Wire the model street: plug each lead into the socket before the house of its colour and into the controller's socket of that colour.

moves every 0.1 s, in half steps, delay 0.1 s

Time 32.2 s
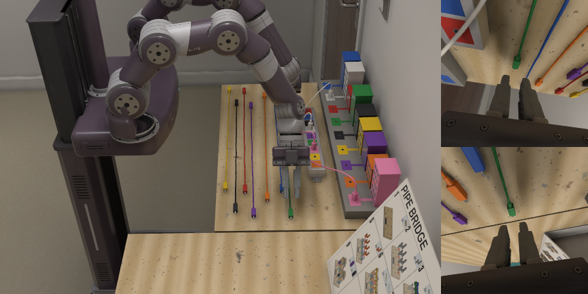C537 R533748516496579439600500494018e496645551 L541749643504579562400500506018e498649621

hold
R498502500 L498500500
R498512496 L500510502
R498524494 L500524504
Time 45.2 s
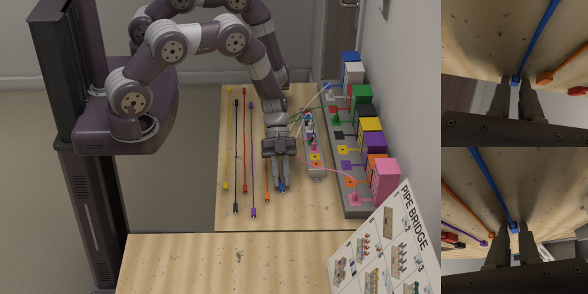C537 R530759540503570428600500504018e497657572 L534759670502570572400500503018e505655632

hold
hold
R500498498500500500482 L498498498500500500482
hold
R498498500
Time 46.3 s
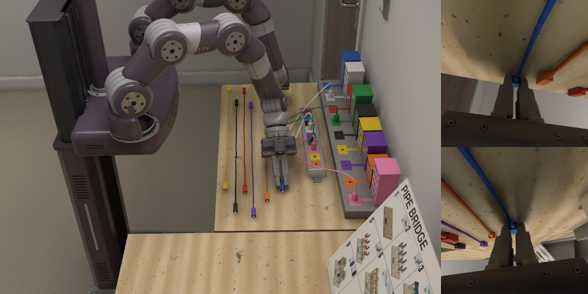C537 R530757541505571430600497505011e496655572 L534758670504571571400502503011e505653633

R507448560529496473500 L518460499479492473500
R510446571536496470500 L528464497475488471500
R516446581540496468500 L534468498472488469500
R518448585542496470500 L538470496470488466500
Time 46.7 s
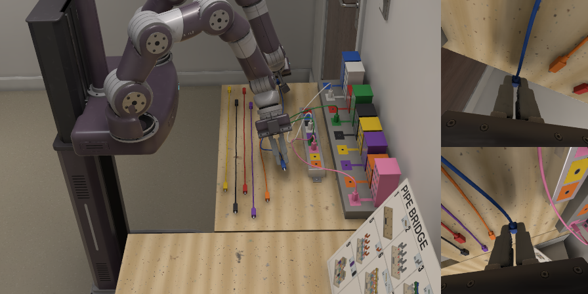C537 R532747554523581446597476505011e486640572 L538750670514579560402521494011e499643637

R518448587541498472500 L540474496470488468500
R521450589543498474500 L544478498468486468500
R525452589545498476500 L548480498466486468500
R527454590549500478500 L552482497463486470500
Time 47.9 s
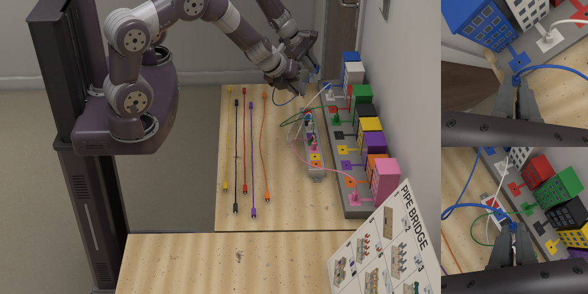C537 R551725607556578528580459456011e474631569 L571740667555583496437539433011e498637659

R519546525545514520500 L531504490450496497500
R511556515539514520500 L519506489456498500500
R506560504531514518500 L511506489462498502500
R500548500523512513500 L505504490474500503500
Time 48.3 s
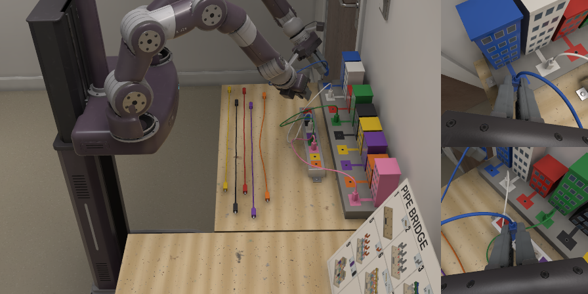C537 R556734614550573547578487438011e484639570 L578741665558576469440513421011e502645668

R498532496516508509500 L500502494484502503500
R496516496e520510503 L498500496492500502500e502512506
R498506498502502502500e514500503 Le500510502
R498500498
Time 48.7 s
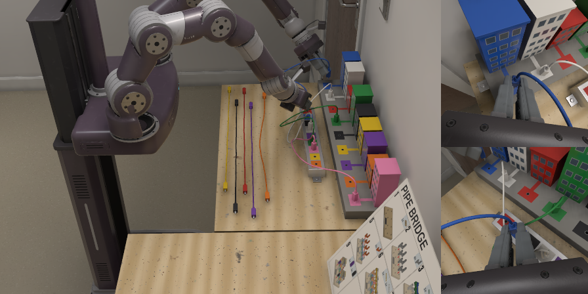C537 R556742614547571553574500433011e489645569 L579742664556572458440500420011e503649671

hold
hold
hold
hold
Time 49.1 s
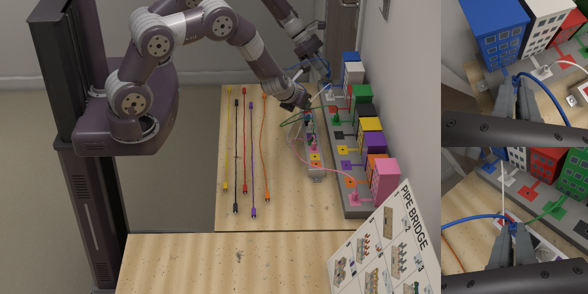C537 R556742614547571552574501433011e490645569 L579742664556572458440500420011e503650671

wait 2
R494502494 L498500498
R493506490498500500500 L498502498
R493512490 L498502496
R494520492 L498504496
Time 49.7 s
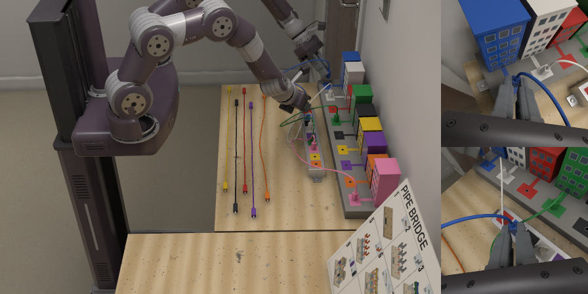C537 R555743613547571552574500433011e490645569 L579743664556572458440500420011e503650671

R496526496500500498500 L498506498498500500500
R498524500 L498506498
R500514502 L498508498
R504504506500500500500 L496508498
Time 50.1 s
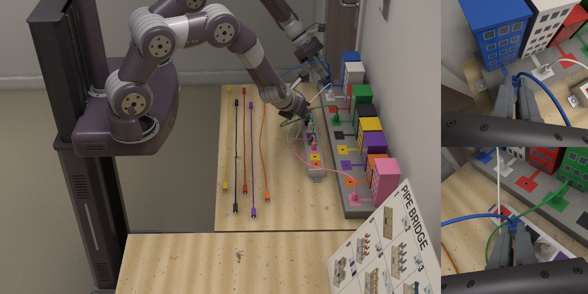C537 R555749612548571552574499433011e491649569 L579745664556571458440499420011e504652671

R508498508 L496506498
R508498508 L498506498
R506498508 L498506498
R506496506 L498504498
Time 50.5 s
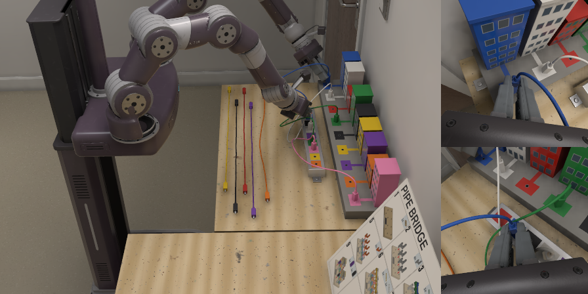C537 R557749614547571552574499433011e492651571 L579747664556571458440499420011e504653671

R502500502 L498504498
R498506500 L498508498
R498512500 L498514498
R498518498 L498520498
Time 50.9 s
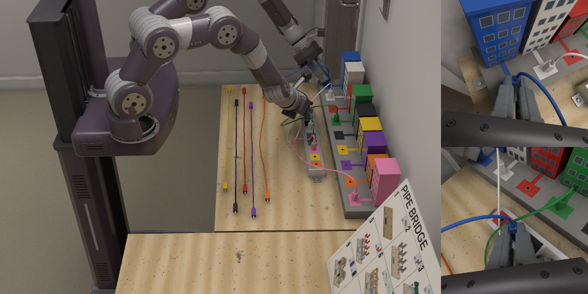C537 R557750615548571552574499433011e492651571 L579749664556571458440499420011e505655671

R500526498 L500526496
R500532498 L500530496
R500526498 L500524496
L498522496
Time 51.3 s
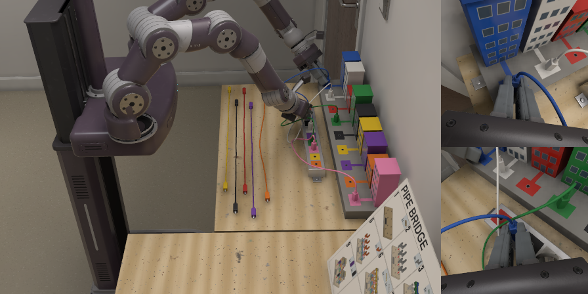C537 R557752615549569553574499433011e493654571 L579751664558570457440500420011e506658672

R498512498 L498510498
R498502496 L498500498
R498498496 L498498498
L498498498502500502500
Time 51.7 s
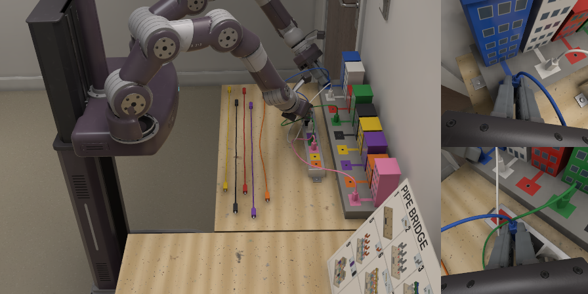C537 R557752615548571553574500433011e493654571 L579751664556571457440499420011e505657672

R498504496 L498502498
R498508496 L498508498
R498510496
hold
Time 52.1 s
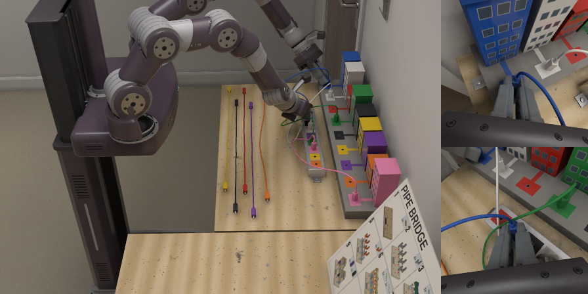C537 R557752615548570553574499433011e493654571 L579751664557571457440500420011e505657672

hold
R498506496 L498504498
R498502496498500502510 L498502498502500502510
R498502496498500502507 L498500498502500502507
L498500496500500502500
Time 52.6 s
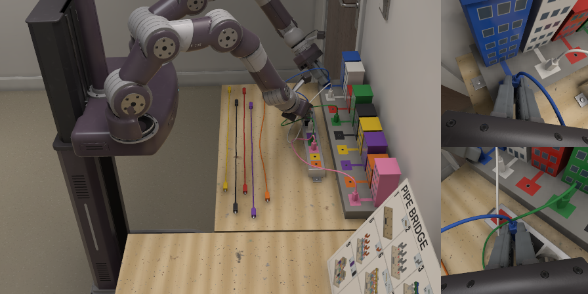C537 R557752615548570553574500433013e493654571 L579751664556571458440500420019e505657672

L496496498
R494494498 L494494500
R492488494 L492488502
R489480487 L488478505
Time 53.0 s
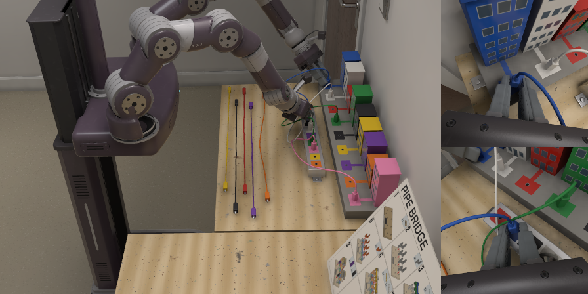C537 R557752615547571552574500433018e493653571 L579751664556571457440499420018e505657672

R483462481 L481460511
R477448477498500500500 L475450515502500500500
R475442473488498495500 L475456515514498499500
R476444467476496491500 L477468513526498499500
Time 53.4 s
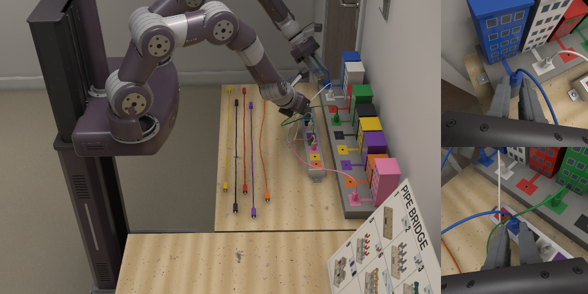C537 R554745612548571552574499433018e489646569 L576744666556571458440499420018e502649673

R472446461467492488500 L474474509536498502500
R466446452459490488500 L464478508544498502500
R461454444452490490500 L450482503550502507500
R459466436450490493500 L440488497553506513500
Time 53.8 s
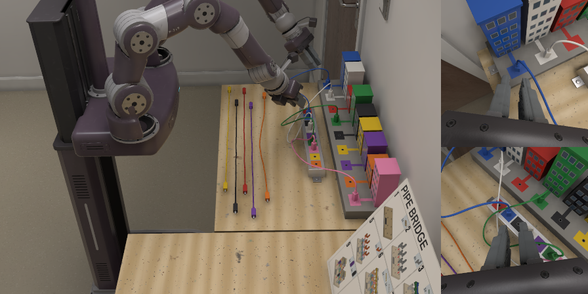C537 R548733604551578537577478440018e477634566 L570738669557579478442520421018e497638667

R460482428450492497500 L432496493553508517500
R460494420448494501500 L429504486551512521500
R460506414448494507500 L427508482549514525500
R461512410449496511500 L427510482547516528500
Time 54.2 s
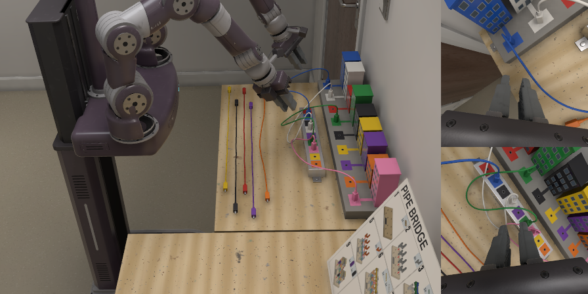C537 R540728588552585509579457457018e467627564 L556737668547588508434541438018e490630655

R461520406449498517500 L431514482545518530500
R463524402449500521500 L435516483543520530500
R463528402451500524500e524516507 L439518481540520532500
R461530404453502528500 L443518481540520532500
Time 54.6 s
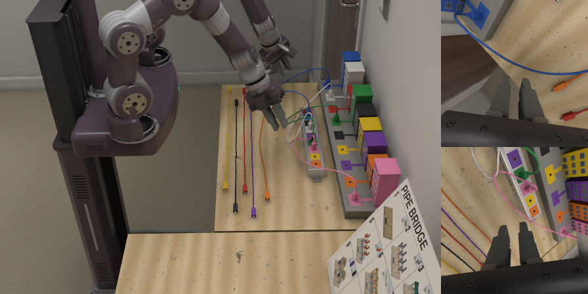C537 R532732569541589478586455476018e469625565 L542739665532589532418543462018e489627645

R465532406452502532500 L449518483540522534500
R468534412454502534500 L455518486540522534500
R470536418456502536500 L463520488538518534500
R474536425458502536500 L470520490536516534500
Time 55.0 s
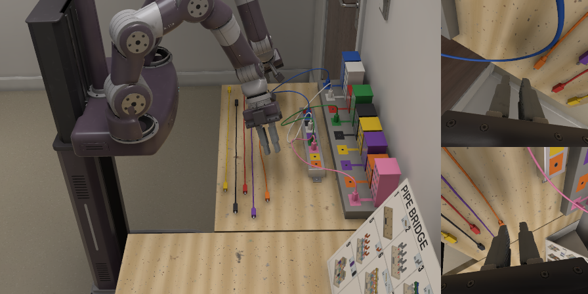C537 R524739549520583449595470489018e478631566 L530743662517582555405528488018e494632634

R479536439462500534500 L476518491532514532500
R486532455468498530500 L484516493529510528500
R489522471479498523500 L490510497521506519500
R493514484487498515500 L494506500513504513500
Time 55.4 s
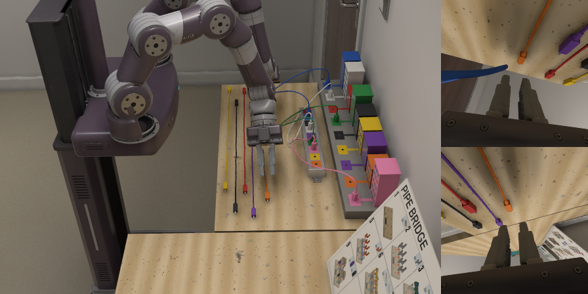C537 R520746536500569428600493494018e490644568 L526747660506568573400506503018e500643624

R494506492 L494502500
hold
R498498500498500500500
hold
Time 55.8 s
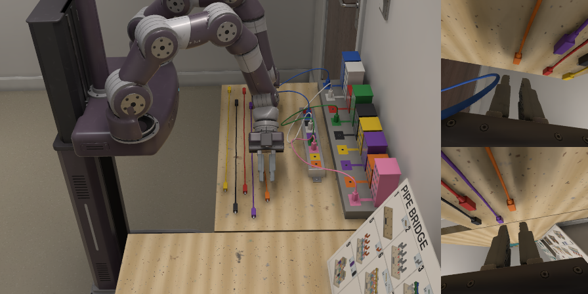C537 R519748533496565424600500495018e492648569 L525748660504564577400500505018e502646622

L500500500
hold
hold
R498512498 L500512504
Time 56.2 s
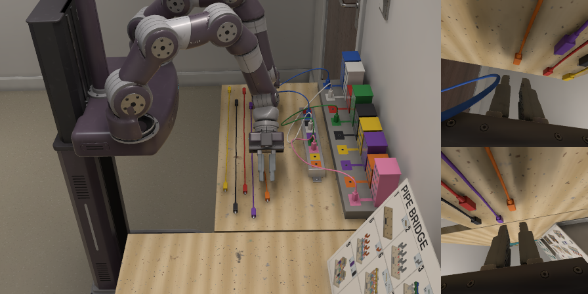C537 R519748533496564423600500495018e492648569 L525749660504564576400500505018e502646622

R500526494500498498500 L500524508
R500536492 L500532508
R498536494500498500500 L498534508
R498530496 L498530506
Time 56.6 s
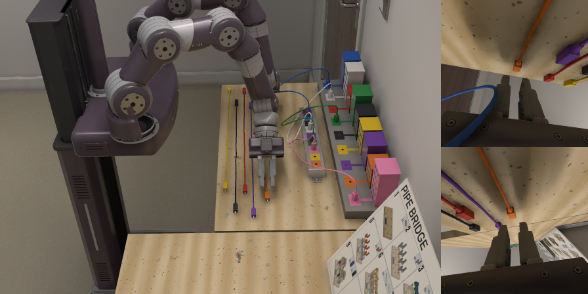C537 R519753532497564423600500496018e494653569 L525753661504564576400500505018e504650622

R498520498 L498522504
R498510498 L500510500
R498504498 L498504500
hold
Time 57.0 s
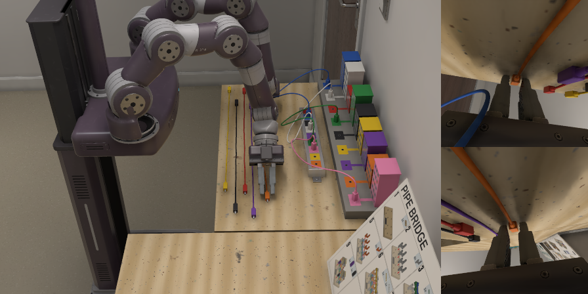C537 R519758532497564423600500496018e496657569 L525759662504564577400500505018e506655622

hold
R498498500502498500482 L498498500500500500482
hold
R498498500500500500500
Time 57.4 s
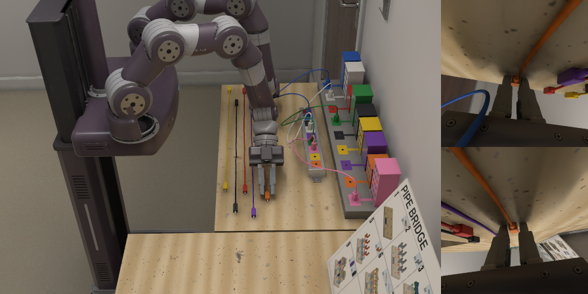C537 R519759531497565424600500497013e496657569 L525759662504564576400500505011e506655622

hold
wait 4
R498498502
hold
hold
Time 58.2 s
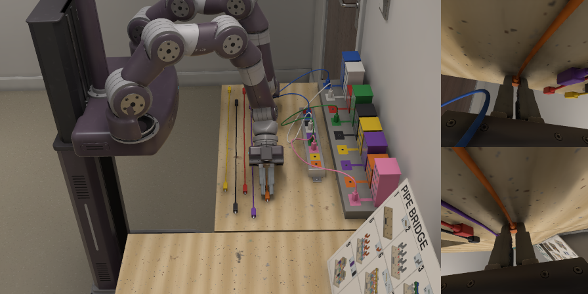C537 R519759532497565424600500497011e496657569 L525759662504564576400500505011e506655622

hold
R500494500507502490500 L500494492492498492500
R502490502515502481500 L501488484485494481500
R504484504521502475500 L499482476477492475500
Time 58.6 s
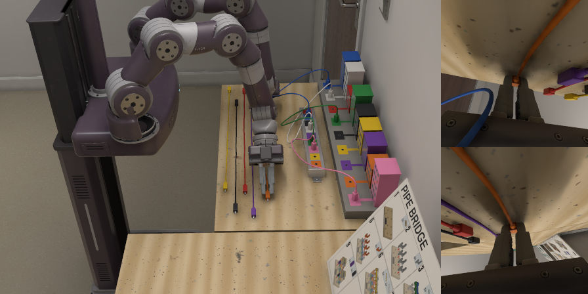C537 R519758532500567426600495496011e495655569 L526758661506567574400505504011e505654623

R508478504526504469500 L500476466471492471500
R514472505532508466500 L501468450466492466500
R520468503536510464500e481468477 L503460436464494464500e442436503
R528466503538512464500e454454456 L504454418460498466500e462466504
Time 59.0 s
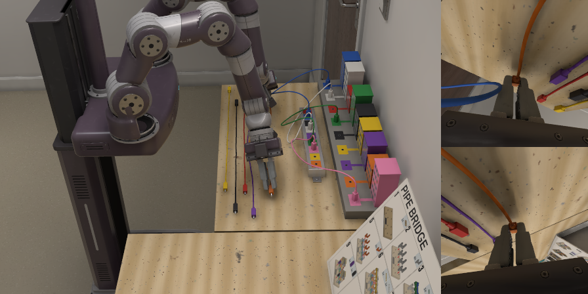C537 R522753533515579441596473488011e488645563 L526753652519579558404528494011e498642624

R536464504540514466500 L505452404458502468500
R544464502538516468500 L508448390455506472500
R550466503538516470500 L510448382455508476500
R558468505537514472500 L514448379455508482500
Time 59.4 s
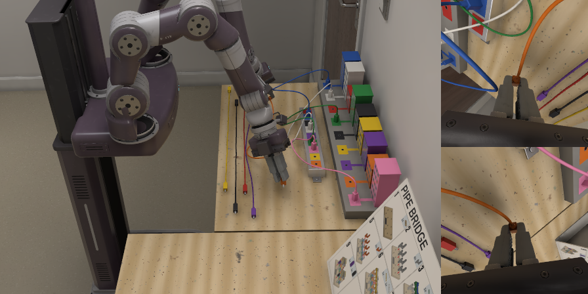C537 R531746533531587462584456468011e479636554 L527742630539587531413546484011e485628622

R562472503537512474500 L520448377457508486500
R566474503537512478500 L524452377458508490500
R568476503537510480500 L528454375458506494500
R572480502537510482500 L536458376458504498500e488500493
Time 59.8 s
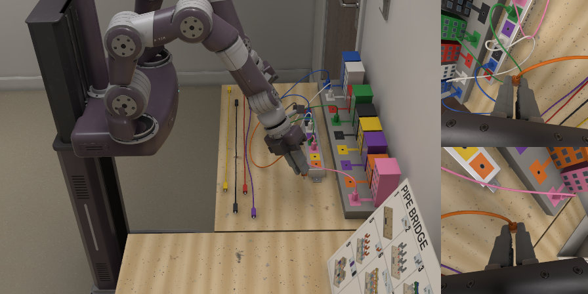C537 R545741534545588483571454447011e478634547 L532732604548587501416547473011e474622621

R576482502537508484500 L542462378458500500500
R580486504541506488500 L550468380456498504500
R582490506545506490500 L558482385456494508500
R578502506548504494500 L563508397453488512500
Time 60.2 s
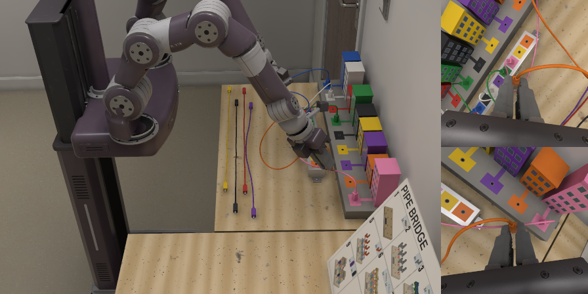C537 R562738534553584506563465430011e487634540 L541725577547585475416534459011e476622617

R568510507550502499500 L563532413453486516500
R544518506546500504500 L547554444459484516500
R524522505536498506500 L527570473467486514500
R508518506524498503500 L514558491476490509500
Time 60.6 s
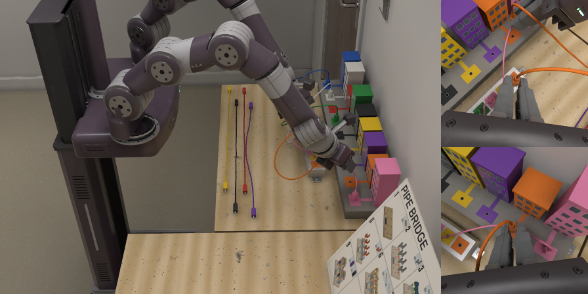C537 R575741535553578533561492422011e498643530 L552735561540580455419508442011e488634611

R500510504514500503500 L504540500486494503500
R498504502 L500520504494496500500
hold
hold
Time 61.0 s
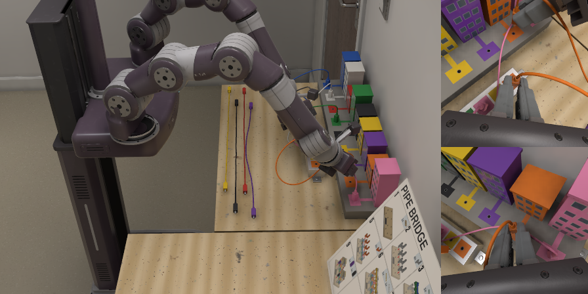C537 R576744535552575541562500421011e501648527 L553742560540576449421501439011e492644611

hold
hold
hold
R498498504 L496498506
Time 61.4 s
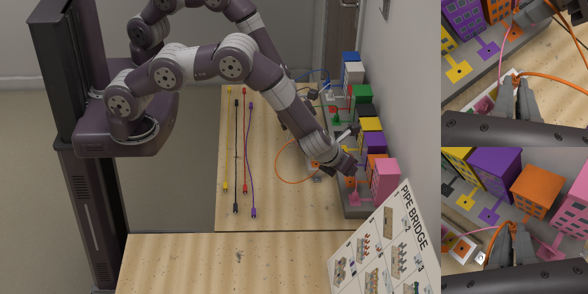C537 R576744535552575541562500421011e501648527 L553743560540576449421501439011e493644611

hold
L498500504
hold
hold
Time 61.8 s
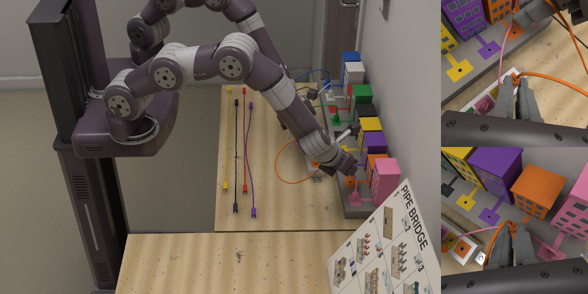C537 R576744536552575540562500421011e501648527 L553743561540576449421501439011e492644611

hold
R498478504
R498458504
R498454502
R498460502
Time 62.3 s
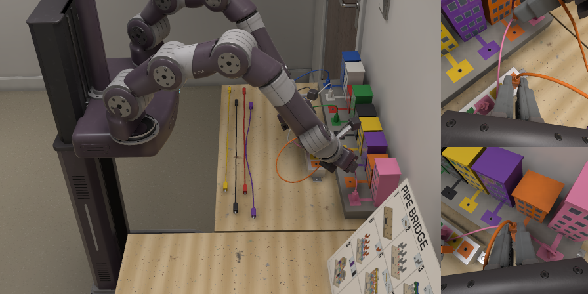C537 R576740536552575540562500421011e499645527 L553743561540576449421501439011e493644611

R500476504
R504494506
R502518506
R500534504
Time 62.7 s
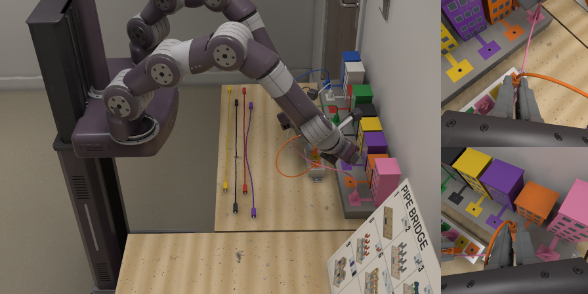C537 R576735536552575540562500421011e498642528 L553743561540576449421501439011e493644611

R500542502
R498540500
R498524502
hold
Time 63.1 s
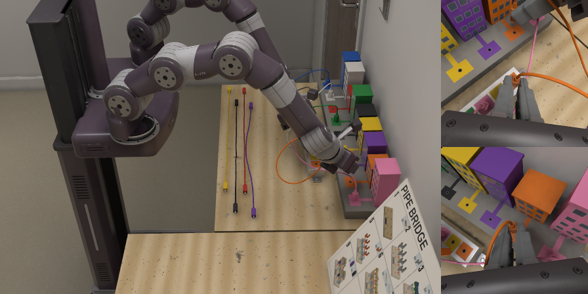C537 R576743536551575541562500421011e501649527 L553743561540576449421501439011e493644611

hold
hold
hold
hold
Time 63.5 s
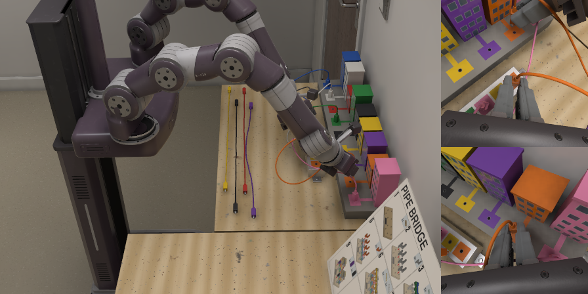C537 R576744537552575540562500421011e501649527 L553743561540576449421501439011e492644611

R494502498 L502504498
R492508496 L504510494
R492512496 L504514492498500500500
R494512498498500498500 L504514496
